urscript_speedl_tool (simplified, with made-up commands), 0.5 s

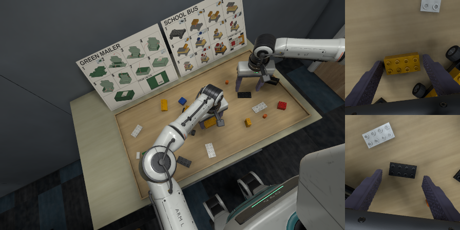R 225 738 437, 0 100 0, -100 0 8, 78. L 45 787 299, 0 100 0, -91 0 -42, 78. Base. Camera 811, -16 90 40, 98 17 0

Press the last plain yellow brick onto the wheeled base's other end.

right: speedl(in_tool([0.000, 0.000, 0.000, 0.00, 0.00, 0.00]), a=5)
right: rq_move(99)
left: speedl(in_tool([0.000, 0.000, 0.000, 0.00, 0.00, 0.00]), a=5)
left: rq_move(151)
set_base([0.000, 0.000, 0.000])
